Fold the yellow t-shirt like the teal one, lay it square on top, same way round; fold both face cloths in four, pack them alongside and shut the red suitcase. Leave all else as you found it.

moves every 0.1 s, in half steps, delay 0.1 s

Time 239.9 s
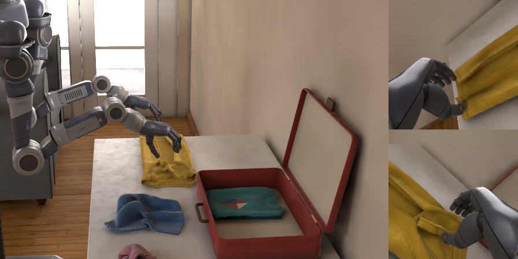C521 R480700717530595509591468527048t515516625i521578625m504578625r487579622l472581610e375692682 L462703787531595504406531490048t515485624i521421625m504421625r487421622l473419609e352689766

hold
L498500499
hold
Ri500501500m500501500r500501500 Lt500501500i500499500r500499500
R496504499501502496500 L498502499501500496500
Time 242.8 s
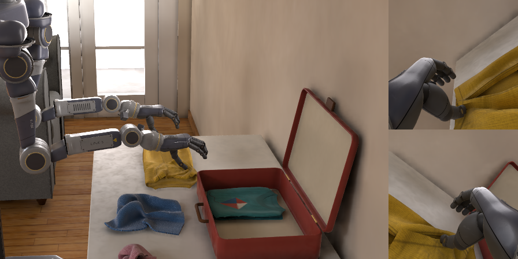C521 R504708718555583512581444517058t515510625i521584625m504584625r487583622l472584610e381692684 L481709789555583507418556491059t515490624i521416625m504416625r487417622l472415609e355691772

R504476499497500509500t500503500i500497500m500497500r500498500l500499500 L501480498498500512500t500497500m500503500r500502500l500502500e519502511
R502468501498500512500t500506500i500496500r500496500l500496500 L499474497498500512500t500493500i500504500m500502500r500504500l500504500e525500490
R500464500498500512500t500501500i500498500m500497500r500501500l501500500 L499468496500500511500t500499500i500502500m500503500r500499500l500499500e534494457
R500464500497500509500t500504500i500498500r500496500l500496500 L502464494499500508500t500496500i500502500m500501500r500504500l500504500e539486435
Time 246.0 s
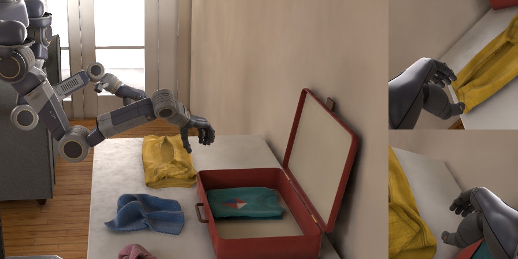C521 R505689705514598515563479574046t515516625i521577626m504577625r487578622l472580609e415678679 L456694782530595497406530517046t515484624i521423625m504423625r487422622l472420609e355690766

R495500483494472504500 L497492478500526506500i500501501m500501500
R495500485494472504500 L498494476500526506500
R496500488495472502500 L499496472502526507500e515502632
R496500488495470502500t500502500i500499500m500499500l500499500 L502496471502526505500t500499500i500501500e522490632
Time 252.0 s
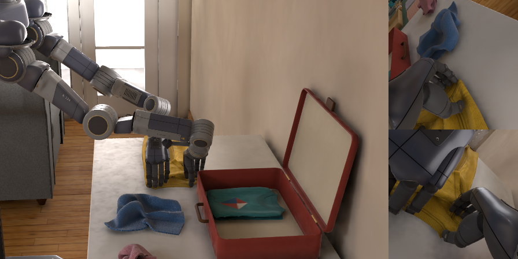C521 R501716698499600504486496599033t515524624i521572625m504572625r487570622l473572609e433659673 L470716695500600504498496600032t515476624i521430625m504427624r487430622l472428609e425659779

R496502505t503532489i499482495m500490498r500497500l500497500 L497502508t503468489i499517496m500510498r500503500l501503500
R496502505t502523491r500497500l500497500 Lt503475490i499514496m500509498r500504500l501504500
R494500504t501512496i500490498m500493499r500496500l500496500 L496500505t501487495m500507499r500506500l500506500
R494500504t500504499i500493499m500495500r500495500l500495500 L496500505t501495499i500508498m500504500r500506500l500505500
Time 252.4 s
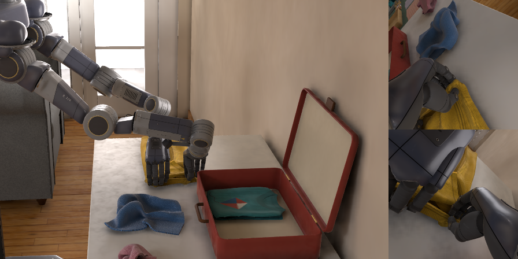C521 R500716698499600504486496599000t517547617i520560623m504564623r488566622l473568609e433659673 L470716696500600504498496600001t516454618i520439623m504437623r487435622l473433609e424659780

R496500505t500502500i500494499r500495500l500495500 L498500506t501497500i500508499r500505500l500505500
R496500505t500501501i500494499r500495500l500495500 L498500506t501498500m500503500r500504500l500504500
R496500505t500500501i500495499r500496500l500496500 L497500508t500498500r500503500l500504500
R495500507m500498500r500497500l500497500 Lm500503500r500503500
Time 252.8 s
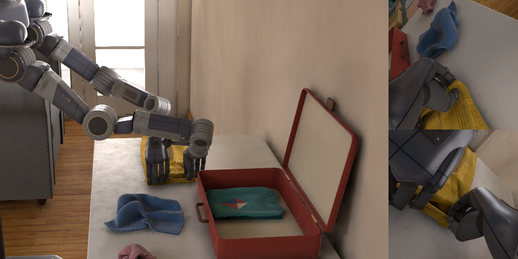C521 R500716699499600504486496599000t517545619i521559624m504561623r488560622l472562609e433659673 L470716696500600504498496600002t516456619i520440624m504438624r487440622l472438609e424659780

Rt500504499i500495499m500498500r500498500l500498500 L497500508t500495499i500508498m500503500l500502500
R494500504t500508497i500493498m500497500 L497500508t501491497i500510497m500504499r500502500
R496500505t501512495i499491497m500496499r500498500l500498500 Lt501487495i500512496m500506498l500501500
R495500507t502517493i499488496m500495499 L498502506t502482491i499516494m501507497r500502500l500502500
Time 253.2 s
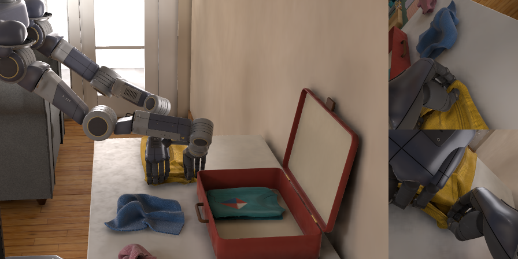C521 R500716700499600504486496599000t517545620i521558624m504557623r488558622l472560609e433660674 L470716697500600504498496600001t516455620i521440625m504440624r487442622l472440609e424660781

R495500507t502520490i499486494m500495498r500498500l500498500 L497502508t502480490i499517493m501508497
Rt503522488i499483493m500494498r500498500l500498500 L497502508t503478488i499519492m501508497r500502500
R496500505t503522488i499482493r500498500l500498500 L497502508i500520492m500509497l500501500
R496500505m501494498 Lt503477488
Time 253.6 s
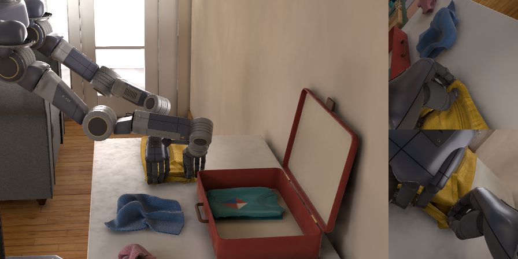C521 R500716701499600504486496599000t515549619i519558624m504555623r488555622l472557609e432660674 L470716698500600504498496600000t516455620i520440625m504441624r487444622l472442609e424660782

R496500505i501481493m501494498r500498500l500498500 L498502506i500521492r500502500l500501500
Rt504522488i501480492m501493498r500498500l500498500 L498502506m501509496l500502500
R497502503r500498500 Lt503476487i498522491m501510496
Rt503522487m500493497r500498500l501498500 Lr500502499
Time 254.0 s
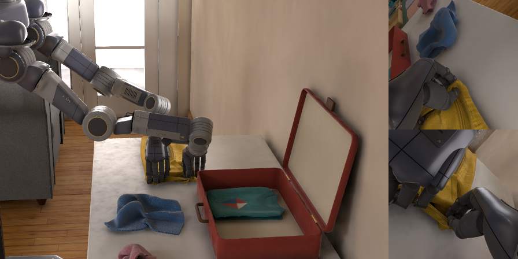C521 R500716701499600504486496599000t517552619i525552624m504555624r487553622l472555609e432660674 L470716699500600504498496600000t516454620i520440625m504442624r487446622l472444609e424660782

Rm500492497r500498500l501498500
Rt503520489i494487494r500498500 L499502502500500500500t504476487i504523491l501501500
Rt503519489l500499500
Rt503519489i494486494l500499500
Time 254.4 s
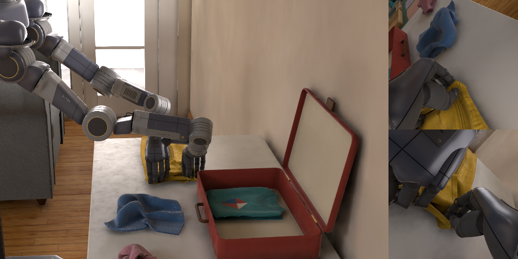C521 R500716701499600504486496599000t516553619i523553624m503555624r487551622l473553609e432660674 L470716699500600504497496600000t518454620i525441626m504442625r487447621l473445609e424660782

Rt504520488i496483492m502491496r500498500l500499500 Lt502476487m500510496r500501500l500501500
hold
R497502501500500500500m502490495l500499500 Lr500502500
Ri498481491 Lt502476487l500501500
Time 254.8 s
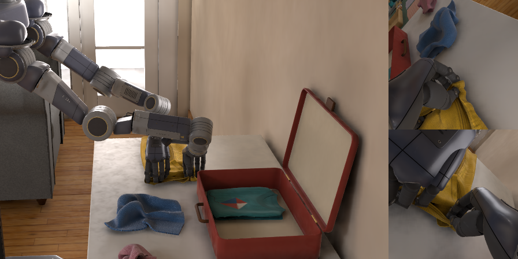C521 R500716701499600504486496599000t515553619i522554625m504555625r487550622l473552609e432660674 L470716699500600504497496600000t517453620i528443625m503443625r487448622l472446609e424660782

Lm501510496
Rm501489495 L497500503
R497498501 L497498503i492521491
R497492501 L497494501498500499500m501510495
R497486501 L499486504t503476486r500501500l500501500
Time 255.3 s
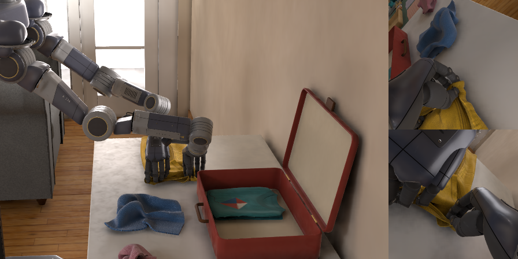C521 R500715701499600504486496599000t515553619i522554625m504555625r487550622l473551609e432660674 L470715699500600504498496600000t516452620i526442626m503443625r487448622l472447609e424660783

R497480503i498481491 L499480504496500501500i494522490m501511495
R498474506498500499500 L498474506494500500500
R498474506 L497474508494500500500
R497474508498500499500 L499474510494500500500r500501500
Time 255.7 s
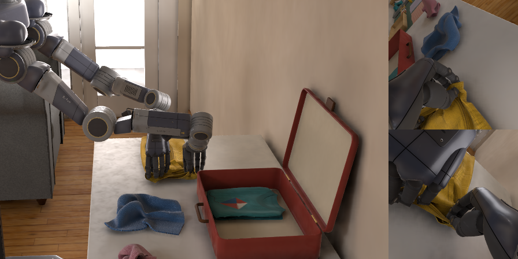C521 R500711702499600503486497599000t514553619i521554625m504555625r487549622l473551609e432661675 L470711700500600499497501600000t516452620i526443626m503443625r487449622l472448609e424661786

R497474509498502499500 L499474510492498499500
R495474513498502499500 L498474512492498499500e498502523
R495476515498502499500 L495476515491498501500e498502525
R494478517498502499500 L496478518491498501500
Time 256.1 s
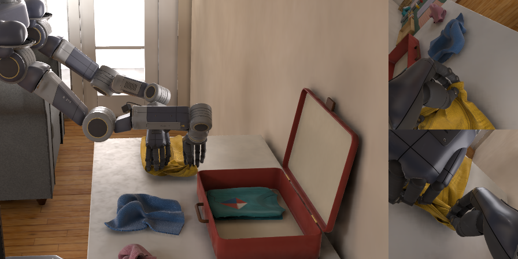C521 R500705704500600502487498599000t514553619i521554625m504555625r487549622l473551609e432662676 L470705702500600493496507600000t516452620i526443626m503443626r487449622l472448609e423661791

R496478518498502499500 L495480520492498499500
R496480518498502499500 L495480520492498499500
R496482518498502499500 L494482517494498500500
R495488513 L495488513496500501500
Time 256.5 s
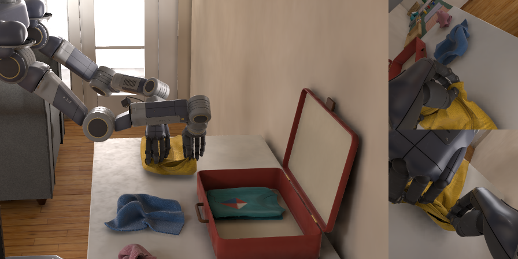C521 R499702708500600500488500599000t514553619i521554625m504555625r487549622l473551609e431662677 L470702705501599488495512599000t516452620i526443626m503443626r487449622l472448609e421663795

R497492509 L497494509496500499500
L498496506
R497496501500502500500 L497498501
hold
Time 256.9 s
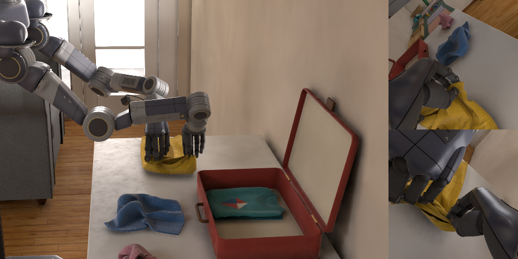C521 R499700709500600500489500599000t514553619i521554625m504555625r487549622l473551609e431662678 L470700707501599486495514599000t516452620i526443626m503443626r487449622l472448609e420664797

hold
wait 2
R497494508 L497494508
R497488514 L497488516497498501500
R494482523 L494482523494498500500
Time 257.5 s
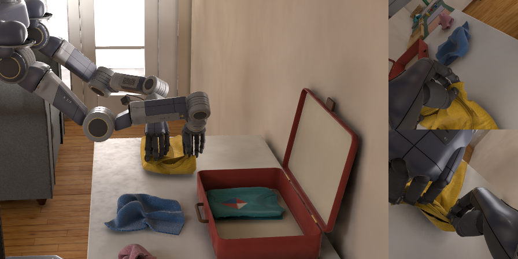C521 R499700710500600500489500599000t514553619i521554625m504555625r487549622l473551609e431662678 L470700708501599486494514599000t516452620i526443626m503443626r487449622l472448609e419665798

R493480532500502500500 L494480530494498500500
R493476538500504500500 L493478538494496500500
R494474540500504500500 L494476542492496499500
R493476544500504500500 L493476544492498499500
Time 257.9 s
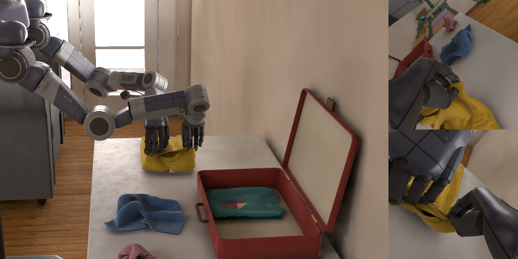C521 R498696716500600500491500600000t514553619i521554625m504555625r487549622l473551609e431662681 L469696713502598481492519598000t516452620i526443626m503443626r487449622l472448609e416667802

R493480544500504500500 L492480546492498499500
R493484544500504500500 L492484546492496499500e475510529
R493488544501504498500 L492488546492498499500e473510529
R492490546501504498500 L492490546492500499500e473512522
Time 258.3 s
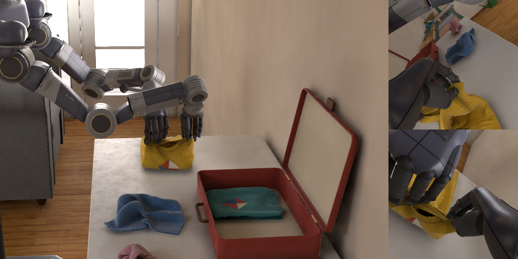C521 R497691727500600500494500600000t514553619i521554625m504555625r487549622l473551609e431662686 L468691724503596474490526596000t516452620i526443626m503443626r487449622l472448609e409670811

R492492546500504500500 L492492548492500499500e472512520
R492492548500506500500 L494494549494500500500e472512520
R492494548500506500500 L492494548492500499500e475512517
R492494548500504500500 L491496550492500499500e473510516
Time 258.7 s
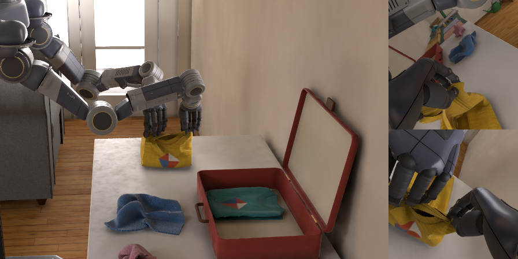C521 R496690737500600500498500600000t514553619i521554625m504555625r487549622l473551609e431662691 L467690735504595468490532594000t516452620i526443626m503443626r487449622l472448609e402674815

R494494549500504500500 L493496551492500499500
R494498547501506498500 L494498549492500499500
R493502544501506498500 L492502546492500499500
R493506544500506500500 L492508546492500499500
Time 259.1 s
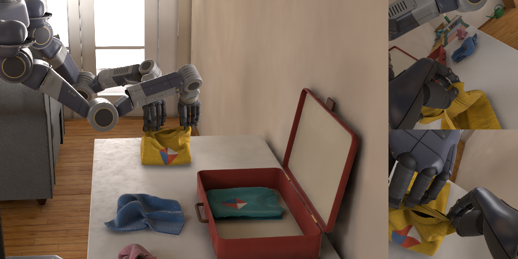C521 R495689748500600500502500600000t514553619i521554625m504555625r487549622l473551609e430661696 L465689746505592461490539592000t516452620i526443626m503443626r487449622l472448609e395676817

R493510544500506500500 L494512547492500499500
R492514546501506498500 L492516546491500501500
R493518544501506498500 L492520546492500499500
R494520542500506500500 L493520544490502499500
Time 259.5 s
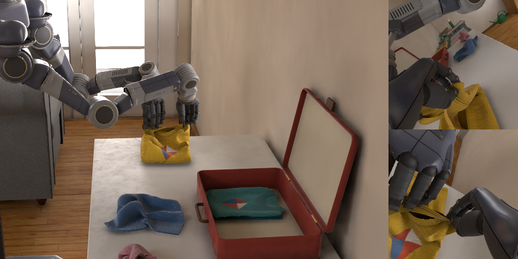C521 R494692759500600500506500600000t514553619i521554625m504555625r487549622l473551609e429660700 L464692756505589455490545589000t516452620i526443626m503443626r487449622l472448609e390679818

R494520542502506501500 L493522544492502499500
R494522540503506499500 L494522542492500499500e487502508
R493522540501506498500 L494522540492500499500e488502509
R493522540500506500500 L493524540494500500500e492500506
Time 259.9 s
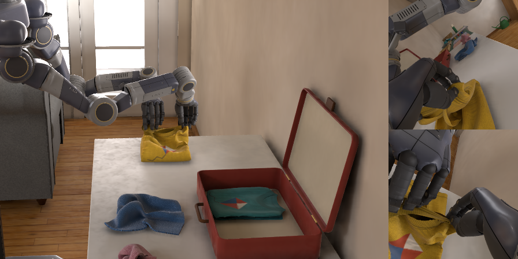C521 R493697768500600500511500599000t514553619i521554625m504555625r487549622l473551609e428660705 L463697766506586449491552585000t516452620i526443626m503443626r487449622l472448609e386680819

R493522538500506500500 L493524540494500500500e494500504
R494522534501506498500 L494522536494500500500e496498505
R496520528501506498500 L496520530494500498500
R497514520 L497516520496500499500
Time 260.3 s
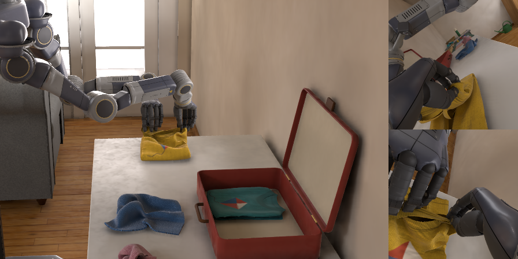C521 R492702776500600500515500599000t514553619i521554625m504555625r487549622l473551609e428659708 L462702773506583444491556582000t516452620i526443626m503443626r487449622l472448609e385680819

R496508511 L495512513
R496504505500502500500 L498504506500500500500
hold
hold
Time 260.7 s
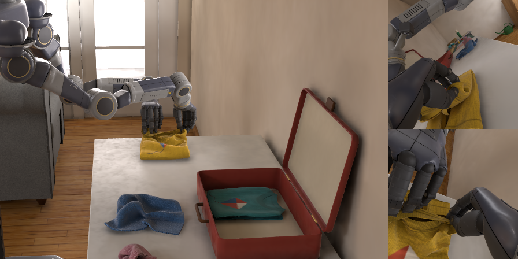C521 R492705779500600499517501599000t514553619i521554625m504555625r487549622l473551609e427657710 L462705777507582443491558581000t516452620i526443626m503443626r487449622l472448609e385680820

hold
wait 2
R498498495 L498498495
hold
L498498495
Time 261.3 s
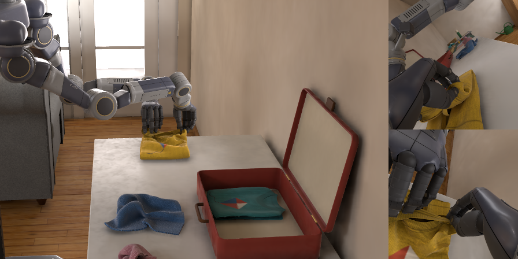C521 R492705779500600499517501599000t514553619i521554625m504555625r487549622l473551609e427658710 L462705777507582443491558581000t516452620i526443626m503443626r487449622l472448609e385680820

R499498497
hold
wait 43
R497498501 L497498501
R496498505 L496500505
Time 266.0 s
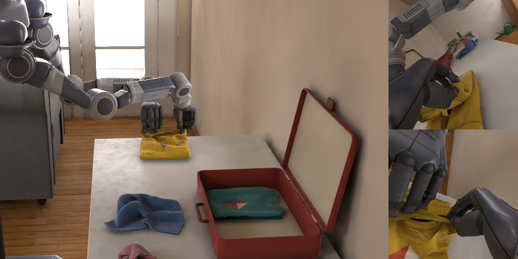C521 R492705779500600499517501599000t514553619i521554625m504555625r487549622l473551609e427657710 L462705776507582443491558581000t516452620i526443626m503443626r487449622l472448609e385680820

R497500509 L496500511
R495500513 L495502513
R497502516500502500500 L495502515
R497504516 L493504514
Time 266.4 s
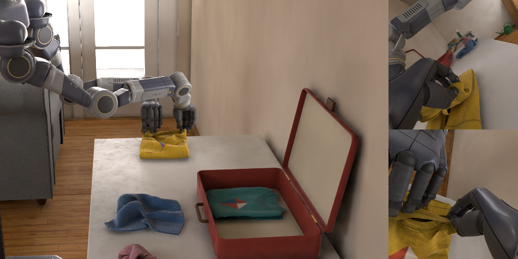C521 R492705782500600499517501599000t514553619i521554625m504555625r487549622l473551609e428655712 L462705779507582443491558581000t516452620i526443626m503443626r487449622l472448609e385680820

R497506516 L495506515
R497504516503502499500 L495506515
R497506516 L495506513
R497510514 L494508513
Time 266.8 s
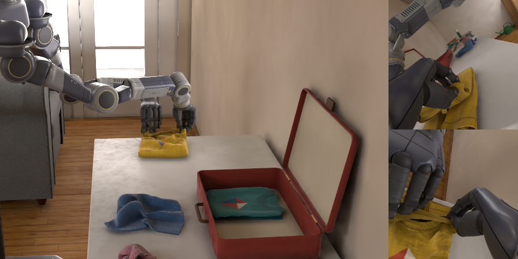C521 R491707786500600500519500598000t514553619i521554625m504555625r487549622l473551609e428653714 L461707783507582443491558581000t516452620i526443626m503443626r487449622l472448609e384679821

R498510512 L494510511
R497508508 L495510507
R498506506 L496506505
R499504504 L497504503
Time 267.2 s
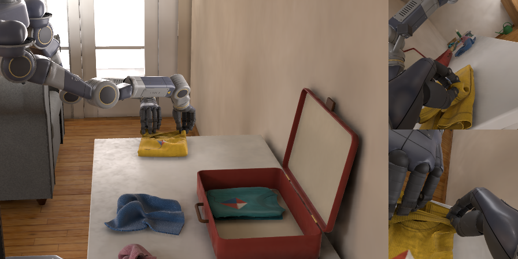C521 R491709789500600500519500598000t514553619i521554625m504555625r487549622l473551609e428650716 L461709785507582443491558581000t516452620i526443626m503443626r487449622l472448609e384679821

hold
hold
hold
hold
